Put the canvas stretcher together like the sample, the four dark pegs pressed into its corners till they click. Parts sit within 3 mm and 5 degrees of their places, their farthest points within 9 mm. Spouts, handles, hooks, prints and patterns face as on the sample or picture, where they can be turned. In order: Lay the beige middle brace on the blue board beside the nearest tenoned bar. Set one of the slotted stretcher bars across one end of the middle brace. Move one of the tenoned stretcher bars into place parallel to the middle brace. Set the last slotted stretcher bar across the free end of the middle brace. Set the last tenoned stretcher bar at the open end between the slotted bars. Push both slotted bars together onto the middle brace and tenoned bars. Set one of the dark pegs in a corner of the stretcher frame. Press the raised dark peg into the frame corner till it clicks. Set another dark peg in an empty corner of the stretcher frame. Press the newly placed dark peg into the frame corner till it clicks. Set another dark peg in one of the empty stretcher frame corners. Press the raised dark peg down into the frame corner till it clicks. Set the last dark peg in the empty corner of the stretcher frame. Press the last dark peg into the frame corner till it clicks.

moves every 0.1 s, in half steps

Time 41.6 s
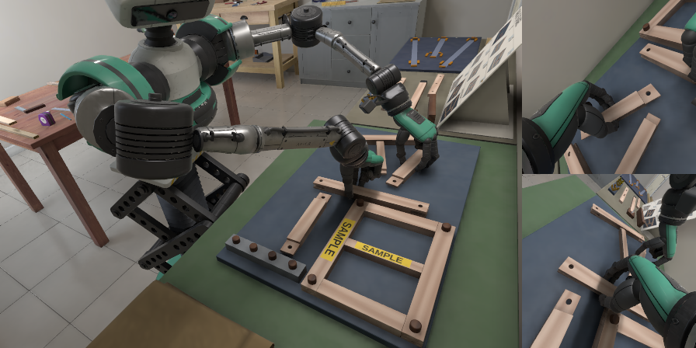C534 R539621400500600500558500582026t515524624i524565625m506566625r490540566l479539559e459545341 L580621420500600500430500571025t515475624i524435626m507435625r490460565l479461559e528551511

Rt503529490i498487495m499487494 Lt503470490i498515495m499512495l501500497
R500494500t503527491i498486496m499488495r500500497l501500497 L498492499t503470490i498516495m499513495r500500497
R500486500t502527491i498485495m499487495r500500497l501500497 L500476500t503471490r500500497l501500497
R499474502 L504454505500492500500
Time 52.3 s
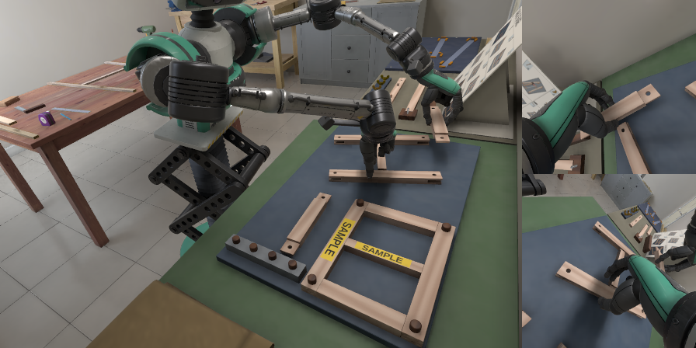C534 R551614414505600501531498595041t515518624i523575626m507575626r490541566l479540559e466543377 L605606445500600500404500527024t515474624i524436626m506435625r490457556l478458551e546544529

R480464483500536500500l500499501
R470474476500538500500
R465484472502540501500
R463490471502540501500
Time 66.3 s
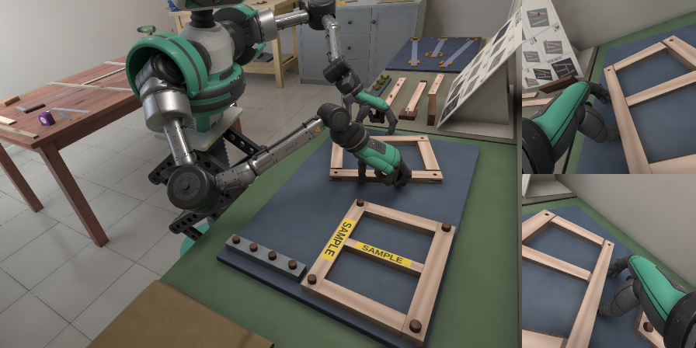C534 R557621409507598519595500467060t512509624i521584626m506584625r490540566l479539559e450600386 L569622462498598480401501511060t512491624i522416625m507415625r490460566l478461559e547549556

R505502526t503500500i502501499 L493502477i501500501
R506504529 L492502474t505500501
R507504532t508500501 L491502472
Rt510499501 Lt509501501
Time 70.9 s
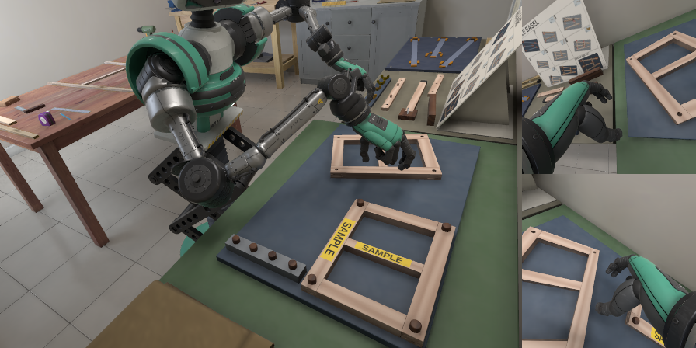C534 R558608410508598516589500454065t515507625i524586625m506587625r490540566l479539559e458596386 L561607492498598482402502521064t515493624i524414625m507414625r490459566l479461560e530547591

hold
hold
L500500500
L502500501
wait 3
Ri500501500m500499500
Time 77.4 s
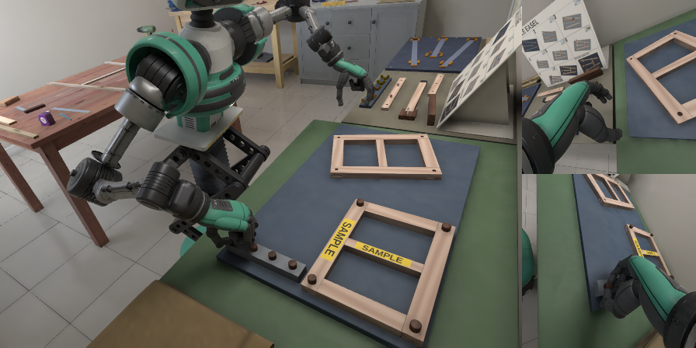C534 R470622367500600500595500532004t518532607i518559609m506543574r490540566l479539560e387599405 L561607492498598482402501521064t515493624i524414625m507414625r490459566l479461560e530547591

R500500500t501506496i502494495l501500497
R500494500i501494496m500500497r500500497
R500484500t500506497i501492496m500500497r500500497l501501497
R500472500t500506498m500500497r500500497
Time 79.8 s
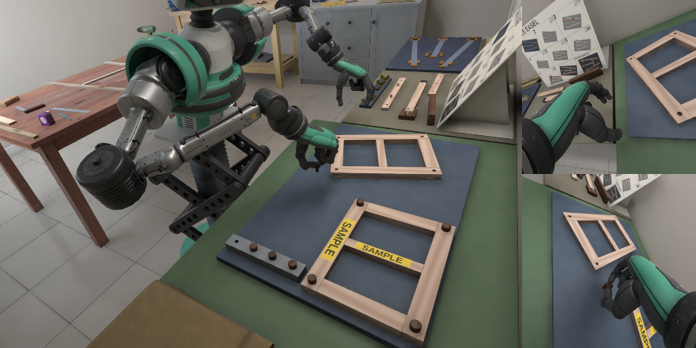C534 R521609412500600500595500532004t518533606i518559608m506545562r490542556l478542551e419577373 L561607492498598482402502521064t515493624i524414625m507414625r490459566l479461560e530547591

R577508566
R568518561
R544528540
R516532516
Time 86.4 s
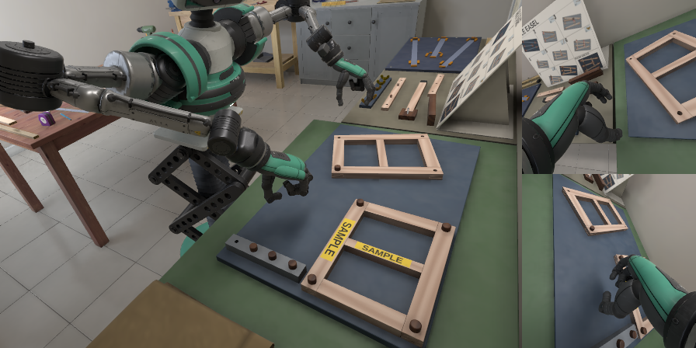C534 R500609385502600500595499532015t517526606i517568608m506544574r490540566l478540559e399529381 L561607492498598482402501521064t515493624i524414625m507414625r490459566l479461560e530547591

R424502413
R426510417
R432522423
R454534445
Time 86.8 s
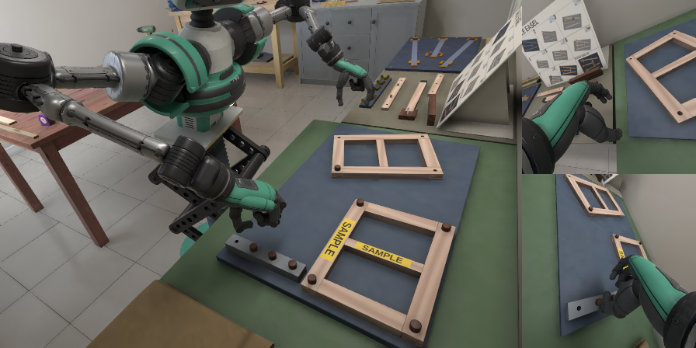C534 R484611365502600500594498533015t517526606i517568608m506544574r490540566l478540559e391531386 L561607492498598482402501521064t515493624i524414625m507414625r490459566l479461560e530547591

R479540473
R494530494
R498512499
R500502500499500502500
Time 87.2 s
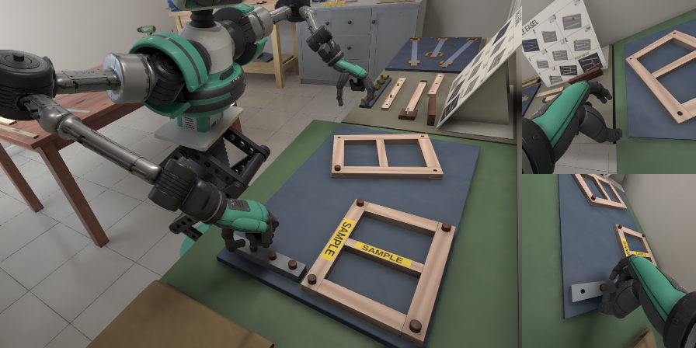C534 R481617361501600501594499533015t517526606i517568608m506544574r490540566l478540559e391533385 L561607492498598482402501521064t515493624i524414625m507414625r490459566l479461560e530547591

hold
hold
hold
hold
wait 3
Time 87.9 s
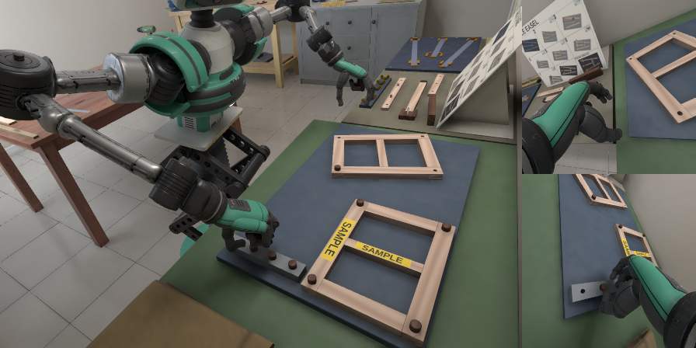C534 R481617361501600500594499533015t517526606i517568608m506544574r490540566l478540559e391533384 L561607492498598482402501521064t515493624i524414625m507414625r490459566l479461560e530547591

R501506503
R501512503
R499516502e508498495
R498516499
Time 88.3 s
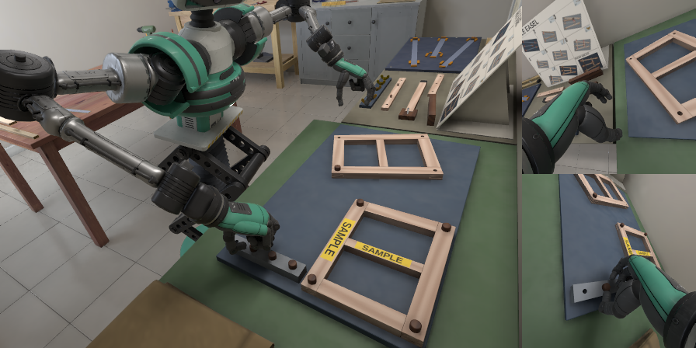C534 R481619362501600500594499533015t517526606i517568608m506544574r490540566l478540559e392533384 L561607492498598482402501521064t515493624i524414625m507414625r490459566l479461560e530547591

R500514500
R500510500
R500506500
hold
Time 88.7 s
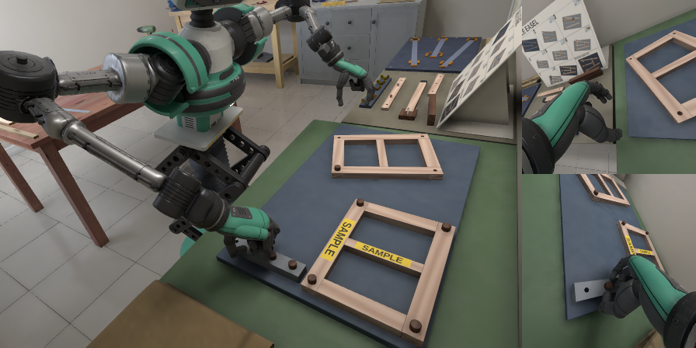C534 R481622362501600500594499533015t517526606i517568608m506544574r490540566l478540559e393534383 L561607492498598482402501521064t515493624i524414625m507414625r490459566l479461560e530547591

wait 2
Rt500503500i500495500
hold
Rt500503500i501495500
Rt500503500i501495500
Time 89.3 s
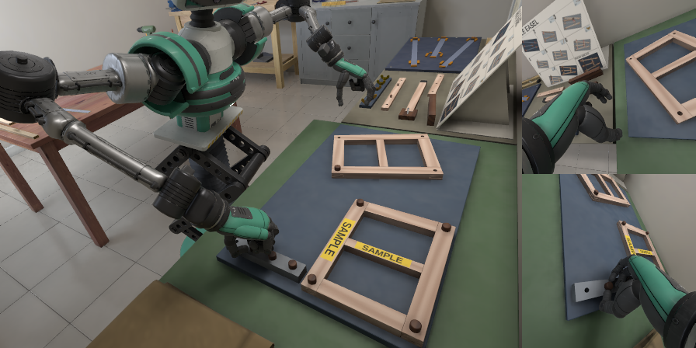C534 R481622362501600500594499533010t517528606i518563608m506544574r490540566l478540559e393534383 L561607492498598482402501521064t515493624i524414625m507414625r490459566l479461560e530547591

Ri501495500
Rt500503500i500495500
Rt500503500i500495500
Rt501500500i500499499
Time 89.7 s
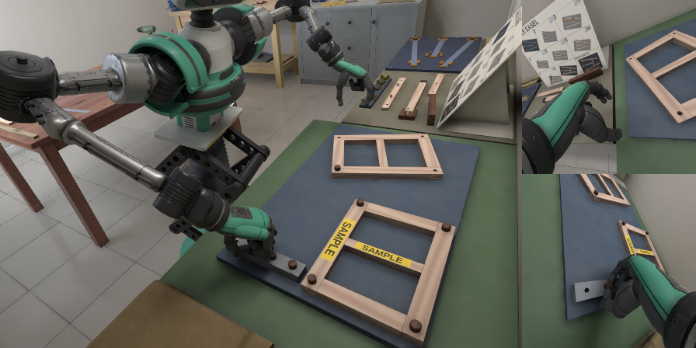C534 R481622362501600500594499533005t517531606i518559609m506544574r490540566l478540559e393534383 L561607492498598482402501521064t515493624i524414625m507414625r490459566l479461560e530547591

Rt501501499i501497498m500500499
Rt501504497i501495496m500500497r500500497l501500498
Rt500506497i501493496
Rm500500497l501500497
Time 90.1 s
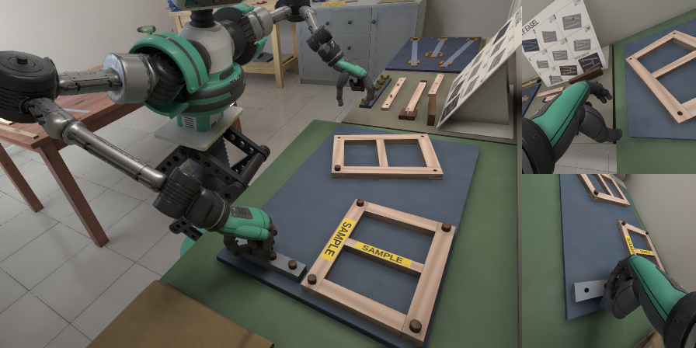C534 R481622362501600500594499533004t518533606i518559608m507544572r490540563l479540558e393534383 L561607492498598482402501521064t515493624i524414625m507414625r490459566l479461560e530547591

R499494502t500506498i502492496m500500497r500500497
R500484500m500500497l500500498
R500472500m500500497r500500497l500500498
R500460500i501491496m500500497r500500497l500500498
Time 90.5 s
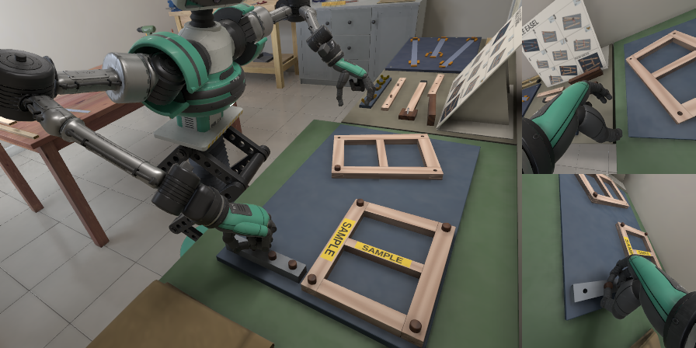C534 R481619362501600500594499533003t518533606i519559608m507544568r490540561l479540555e392533384 L561607492498598482402501521064t515493624i524414625m507414625r490459566l479461560e530547591

R503458502
R509460505t500505497m500500497r500501497l500501498
R530468513
R564478526
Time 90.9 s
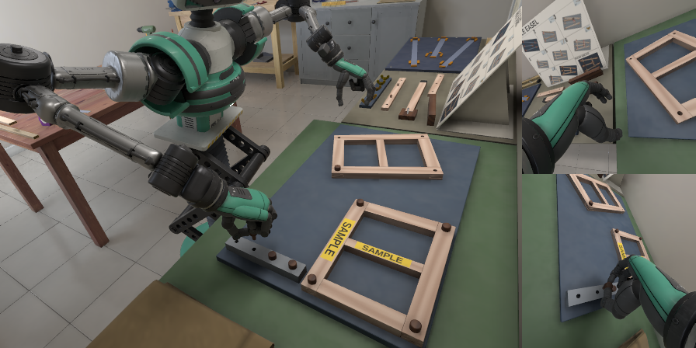C534 R484611363501600500594499533003t518533606i518559609m507544565r491541557l479540553e391531385 L561607492498598482402502521064t515493624i524414625m507414625r490459566l479461560e530547591

R591490539m500501498r499501499l500501498
R605496546
R609500548
R610500549501498498500r500502499
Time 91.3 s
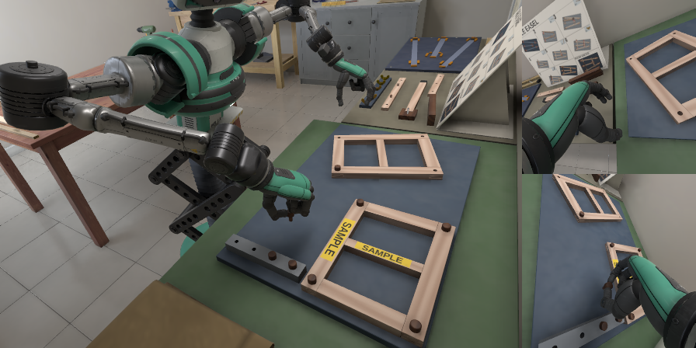C534 R503610372500600500594500533004t518533606i518559609m507545563r490541556l478541551e402538376 L561607492498598482402501521064t515493624i524414625m507414625r490459566l479461560e530547591

R609500548
R607500547
R606500544499502497500
R608500545
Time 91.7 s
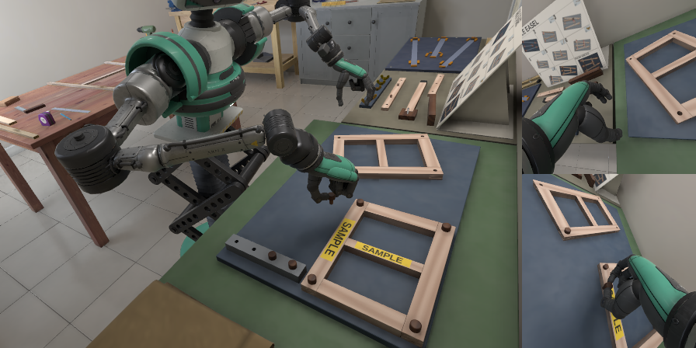C534 R525610382500600501594499533004t518533606i518559609m507545563r490543556l478541551e419569370 L561607492498598482402502521064t515493624i524414625m507414625r490459566l479461560e530547591

R609500548498502499500e618582512
R609498551
R608498550
R608500550
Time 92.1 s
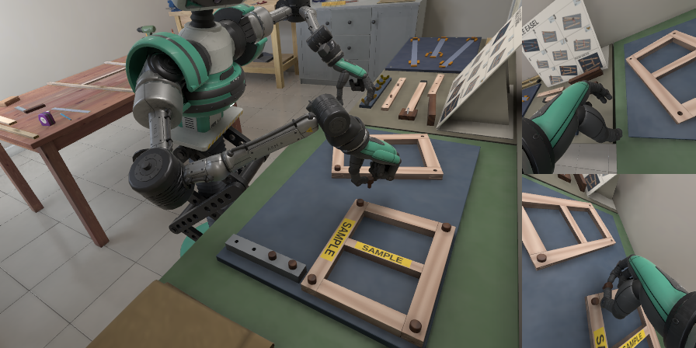C534 R548609392500600501595500532004t518533606i518559609m507545563r490543556l478541551e444583374 L561607492498598482402501521064t515493624i524414625m507414625r490459566l479461560e530547591

R607500547
R607500547
R607500547
R607500547
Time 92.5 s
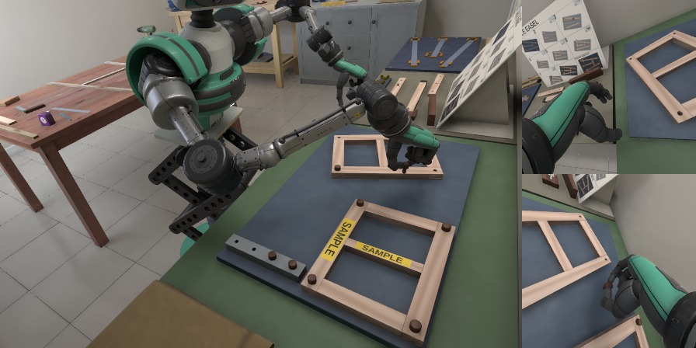C534 R570609402500600501595500533004t518533606i518559609m507545563r490543556l478541551e467584384 L561607492498598482402502521064t515493624i524414625m507414625r490459566l479461560e530547591

R604506545
R597514541
R572526531
R538534515
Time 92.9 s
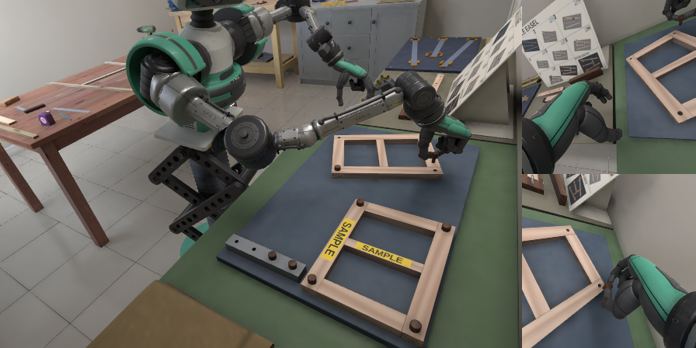C534 R589612411499600501594500533004t518533606i518559609m507545563r490543556l478541551e485580397 L561607493498598482402501521064t515493624i524414625m507414625r490459566l479461560e530547591

R512530503
R502516497
hold
hold
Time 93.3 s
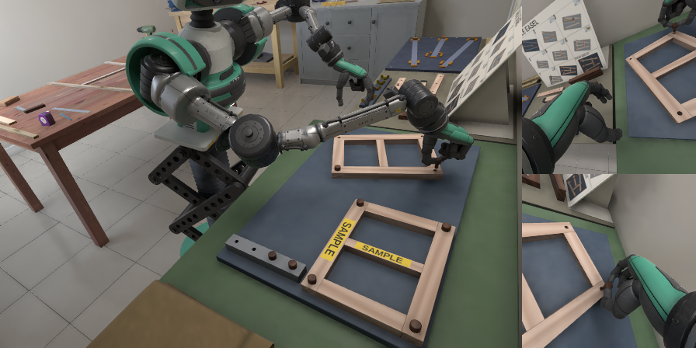C534 R591616411500600500594500533004t518533606i518559609m507545563r490543556l478541551e485581398 L561607492498598482402501521064t515493624i524414625m507414625r490459566l479461560e530547591

hold
R497502501
R497504501
R497508501
R500508500
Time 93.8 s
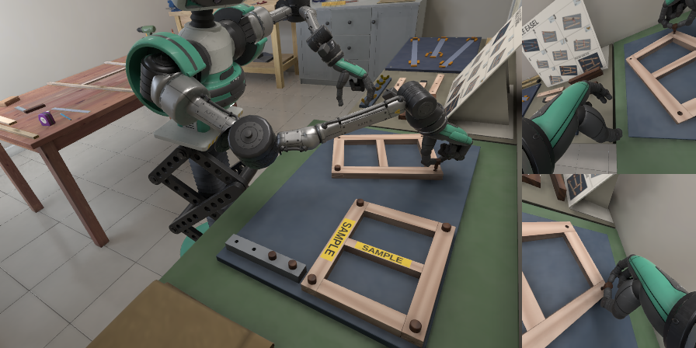C534 R590617412501600500594499533004t518533606i518559609m507545563r490543556l478541551e485582398 L561607492498598482402501521064t515493624i524414625m507414625r490459566l479461560e530547591

R500508500
R500508500
hold
hold
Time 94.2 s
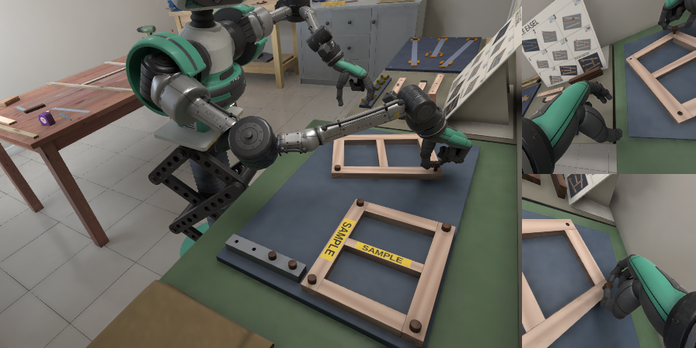C534 R591618412501600500594499533004t518533606i518559609m507545563r490543556l478541551e485583398 L561607492498598482402501521064t515493624i524414625m507414625r490459566l479461560e530547591

Rt499505498i502491495
hold
Rt499507496i502489493
R498504499t501514492i503483488m500500501r500500501l500500501
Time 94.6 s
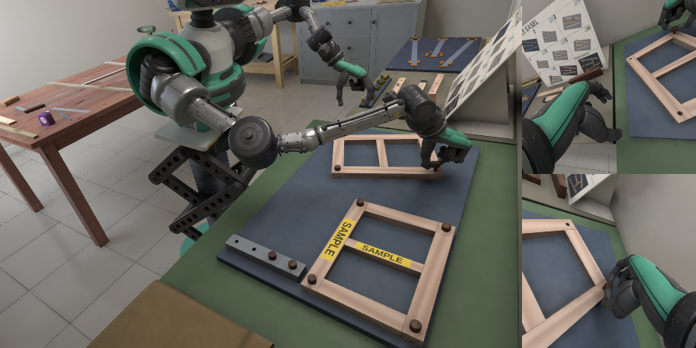C534 R591618412501600500594499533004t517533606i519559609m507545563r490543556l478541551e485583398 L561607492498598482402501521064t515493624i524414625m507414625r490459566l479461560e530547591

R498510499t503521487i505477482
R498514499
R498520499t503522487i506476482
R498524499m500500499r500500499l501500499
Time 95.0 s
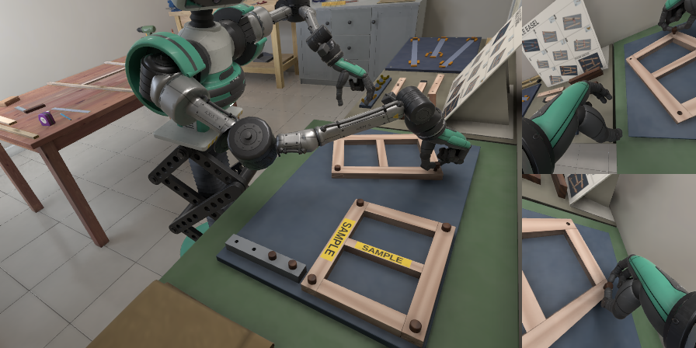C534 R590619412501600500594499533004t517533606i518559609m507545564r490543557l478542552e484583398 L561607493498598482402502521064t515493624i524414625m507414625r490459566l479461560e530547591

R498526499
R500520500
hold
hold
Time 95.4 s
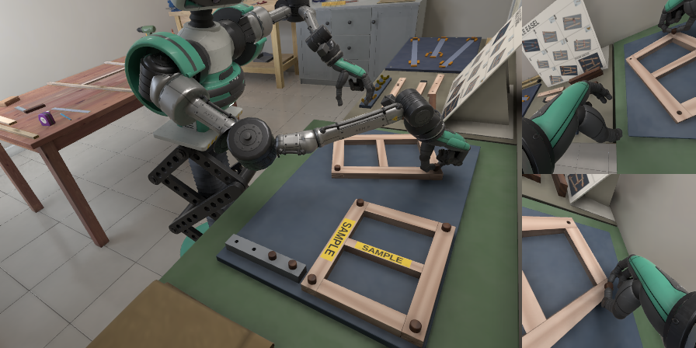C534 R590620412502600500595498533004t517533606i518559609m507545563r490543556l479541551e484584399 L561607493498598482402502521064t515493624i524414625m507414625r490459566l479461560e530547591

R500510500t502517491i504481487
R500502500t501506498i502493497
R500500500t500499500i500501500
R499498502t500498500
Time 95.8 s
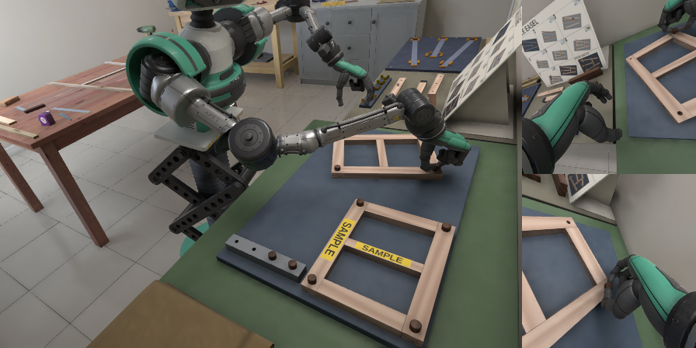C534 R590620412501600500595499533004t517533606i519559609m507545563r490543556l479541551e485583398 L561607492498598482402501521064t515493624i524414625m507414625r490459566l479461560e530547591

R499488502t500497501i499502500
R497476498t500497501i499502500e499486490
R482476492t500495500i499507499m500500502r500499501l500499501
R465488484i499507499m500499506r500497503l501497503
